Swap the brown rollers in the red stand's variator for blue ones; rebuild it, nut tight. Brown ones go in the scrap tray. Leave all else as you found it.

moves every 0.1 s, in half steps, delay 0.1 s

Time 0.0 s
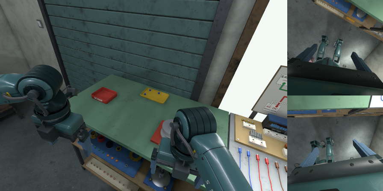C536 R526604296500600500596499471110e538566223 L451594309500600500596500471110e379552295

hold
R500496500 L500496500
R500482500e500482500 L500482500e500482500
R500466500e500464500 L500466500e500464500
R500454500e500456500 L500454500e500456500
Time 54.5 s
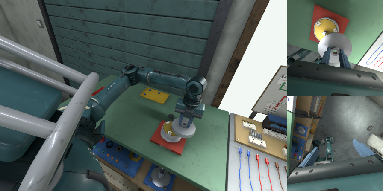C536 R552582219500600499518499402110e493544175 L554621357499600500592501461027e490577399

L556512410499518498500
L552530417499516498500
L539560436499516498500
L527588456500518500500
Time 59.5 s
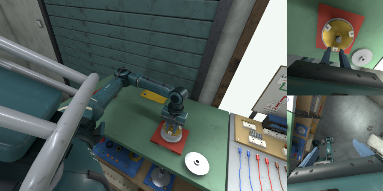C536 R552582219500600499518499402110e493544175 L540636364500600500588501452027e478585408

L499522498
hold
hold
hold
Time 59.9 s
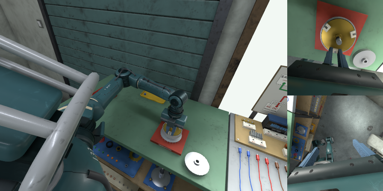C536 R552582219500600499518499402110e493544175 L540640364499600500587501451016e479586408

hold
L500486500
L501474498
L512474486
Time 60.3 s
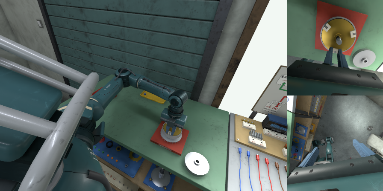C536 R552582219500600499518499402110e493544175 L539639364499600500587501451016e479585408

L528480469
L542494452
L548514446
L539544457499500498500
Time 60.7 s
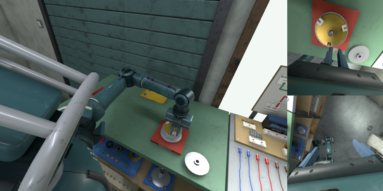C536 R552582219500600499518499402110e493544175 L545635357498600501587502451016e486583403

L522568475e525520486
L507568489e513522494
L501556498e506518498
L500538500
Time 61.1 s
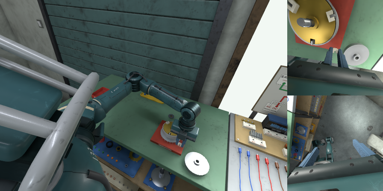C536 R552582219500600499518499402110e493544175 L550647351499600500587501451016e493587399

L500522500
L498512501
hold
hold
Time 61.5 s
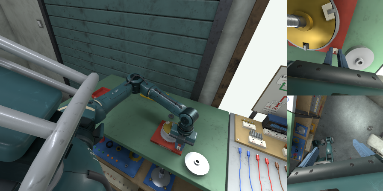C536 R552582219500600499518499402110e493544175 L550653351499600500587501451016e493589399

L500502500501500502510
L500502500501500502508
hold
hold
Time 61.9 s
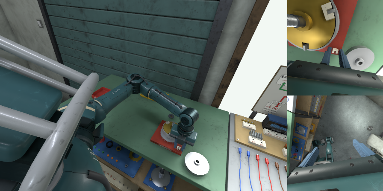C536 R552582219500600499518499402110e493544175 L550653351499600500587501451024e494589399

L500490500
L500472500
L501458502498506501503
L501454502498520501500
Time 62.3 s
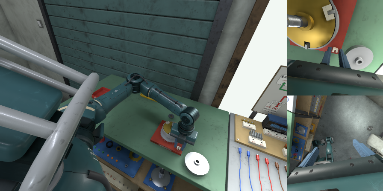C536 R552582219500600499518499402110e493544175 L550650351499600500587501451024e493588399

L501454504500530500500
L501452504500534500500
L500452508500536500500
L502452512500536500500
